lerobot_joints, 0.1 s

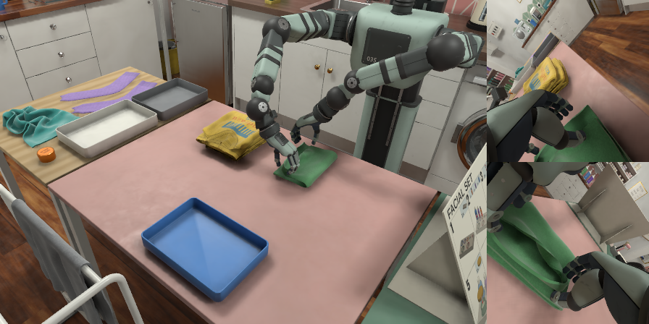R joints 100 18 44 63 12 -47 -107, 572 -81 834, -1 3 -100, -5 100 3, 36, tips 12 16 104, 18 64 105, 3 64 105, -11 64 102. L joints 108 6 57 98 24 -6 -74, 430 -95 855, -2 6 -100, -16 99 6, 39, tips 12 -14 104, 18 -65 105, 3 -65 105, -11 -66 102. Torso joints 701. Base. Camera 1379 400 1534, -63 -51 -59, -63 78 0
{"right_j1.pos": 99.8, "right_j2.pos": 18.0, "right_j3.pos": 44.0, "right_j4.pos": 62.9, "right_j5.pos": 12.2, "right_j6.pos": -47.1, "right_j7.pos": -106.5, "right_grip.pos": 44, "right_thumb_x.pos": 12.3, "right_thumb_y.pos": 15.5, "right_thumb_z.pos": 104.2, "right_index_x.pos": 18.0, "right_index_y.pos": 64.0, "right_index_z.pos": 105.4, "right_middle_x.pos": 3.3, "right_middle_y.pos": 63.7, "right_middle_z.pos": 105.2, "right_ring_x.pos": -10.6, "right_ring_y.pos": 63.9, "right_ring_z.pos": 101.9, "left_j1.pos": 107.7, "left_j2.pos": 5.9, "left_j3.pos": 56.9, "left_j4.pos": 97.5, "left_j5.pos": 23.6, "left_j6.pos": -6.1, "left_j7.pos": -74.3, "left_grip.pos": 48, "left_thumb_x.pos": 12.1, "left_thumb_y.pos": -13.7, "left_thumb_z.pos": 104.3, "left_index_x.pos": 17.8, "left_index_y.pos": -65.3, "left_index_z.pos": 105.5, "left_middle_x.pos": 3.4, "left_middle_y.pos": -65.3, "left_middle_z.pos": 105.1, "left_ring_x.pos": -10.8, "left_ring_y.pos": -66.3, "left_ring_z.pos": 102.5, "t1.pos": 701.1, "forward.pos": 0.0, "left.pos": 0.0, "turn_left.pos": 0.0}

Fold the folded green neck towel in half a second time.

{"right_j1.pos": 100.4, "right_j2.pos": 18.6, "right_j3.pos": 42.7, "right_j4.pos": 63.1, "right_j5.pos": 12.3, "right_j6.pos": -47.5, "right_j7.pos": -107.1, "right_grip.pos": 44, "right_thumb_x.pos": 12.5, "right_thumb_y.pos": 15.8, "right_thumb_z.pos": 104.1, "right_index_x.pos": 17.9, "right_index_y.pos": 64.0, "right_index_z.pos": 105.4, "right_middle_x.pos": 3.4, "right_middle_y.pos": 63.0, "right_middle_z.pos": 105.1, "right_ring_x.pos": -10.6, "right_ring_y.pos": 63.3, "right_ring_z.pos": 101.9, "left_j1.pos": 107.7, "left_j2.pos": 6.9, "left_j3.pos": 57.0, "left_j4.pos": 98.4, "left_j5.pos": 22.8, "left_j6.pos": -5.7, "left_j7.pos": -74.7, "left_grip.pos": 49, "left_thumb_x.pos": 12.2, "left_thumb_y.pos": -13.5, "left_thumb_z.pos": 104.3, "left_index_x.pos": 17.8, "left_index_y.pos": -65.5, "left_index_z.pos": 105.5, "left_middle_x.pos": 3.4, "left_middle_y.pos": -65.4, "left_middle_z.pos": 105.1, "left_ring_x.pos": -10.8, "left_ring_y.pos": -66.5, "left_ring_z.pos": 102.5, "t1.pos": 701.1, "forward.pos": 0.2, "left.pos": 0.1, "turn_left.pos": 0.0}
